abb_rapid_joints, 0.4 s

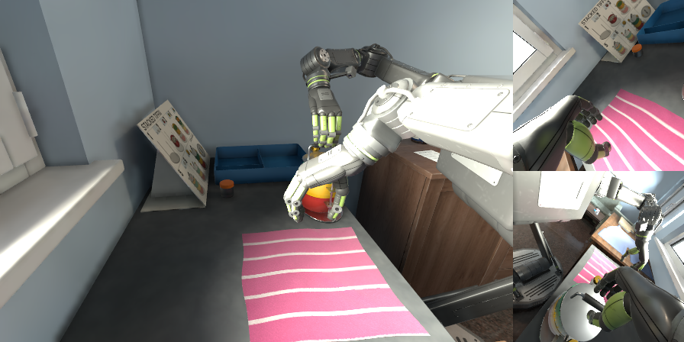R joints 118 49 -108 104 140 -70 -61, 387 -131 209, 0 -1 -100, -30 95 0, 34, tips 15 23 125, 21 71 125, 4 72 126, -13 72 121, -28 74 110. L joints 110 52 -102 132 66 -76 79, 421 152 156, -1 0 -100, -100 9 1, 42, tips 15 -18 124, 21 -75 125, 4 -75 125, -13 -75 121, -28 -77 109. Torso joints 285. Base. Camera 456 565 420, 17 -90 -41, -98 -18 -1
T_ROB_R: MoveAbsJ [118.1,49.0,-107.8,104.4,140.2,-69.6,-61.0], vmax, fine, tool0;
T_ROB_R: g_MoveTo 33.6;
T_ROB_R: Set_thumb [14.9,23.0,124.7];
T_ROB_R: Set_index [20.9,71.0,125.4];
T_ROB_R: Set_middle [4.0,72.3,125.7];
T_ROB_R: Set_ring [-12.7,71.6,121.5];
T_ROB_R: Set_little [-27.7,74.4,109.5];
T_ROB_L: MoveAbsJ [110.4,51.9,-101.5,132.0,66.2,-76.4,79.2], vmax, fine, tool0;
T_ROB_L: g_MoveTo 41.7;
T_ROB_L: Set_thumb [15.0,-18.4,124.4];
T_ROB_L: Set_index [20.8,-75.1,125.3];
T_ROB_L: Set_middle [4.1,-75.1,125.0];
T_ROB_L: Set_ring [-12.6,-75.3,121.2];
T_ROB_L: Set_little [-28.0,-77.3,109.0];
Set_torso [284.8];
Set_base [0.0,0.0,0.0];

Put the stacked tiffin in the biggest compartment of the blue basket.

T_ROB_R: MoveAbsJ [117.0,49.4,-110.6,106.0,139.1,-66.3,-62.5], vmax, fine, tool0;
T_ROB_R: g_MoveTo 18.7;
T_ROB_R: Set_thumb [15.1,31.2,124.7];
T_ROB_R: Set_index [20.9,63.3,125.4];
T_ROB_R: Set_middle [4.0,65.1,125.6];
T_ROB_R: Set_ring [-12.6,63.9,121.5];
T_ROB_R: Set_little [-27.7,67.4,109.5];
T_ROB_L: MoveAbsJ [110.5,51.9,-101.5,132.0,66.3,-76.4,79.1], vmax, fine, tool0;
T_ROB_L: g_MoveTo 41.8;
T_ROB_L: Set_thumb [15.1,-17.8,124.5];
T_ROB_L: Set_index [20.7,-74.9,125.3];
T_ROB_L: Set_middle [4.3,-75.6,125.0];
T_ROB_L: Set_little [-28.0,-77.5,109.0];
Set_base [-0.1,0.0,0.0];
